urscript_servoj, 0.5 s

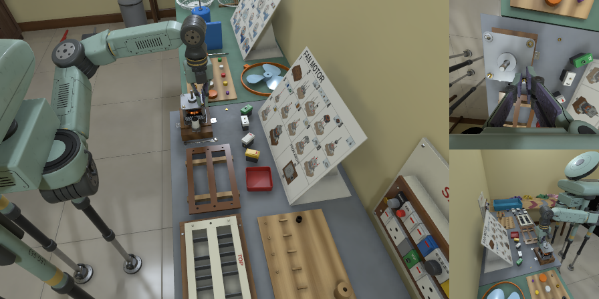R joints -96 108 77 102 69 99 -107, 578 318 130, 0 0 -100, 99 13 0, 7. Torso joints 553. Base. Camera 571 -477 770, 6 66 -75, 99 -14 -4
servoj([-1.6816, 1.8864, 1.3410, 1.7783, 1.2121, 1.7192, -1.8663])
rq_move(240)
set_torso([0.553])
set_base([0.000, 0.000, 0.0000])

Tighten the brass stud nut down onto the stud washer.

servoj([-1.6479, 1.8266, 1.3016, 1.7646, 1.2570, 1.7735, -0.7304])
rq_move(244)
set_torso([0.554])
set_base([0.000, 0.000, -0.0001])
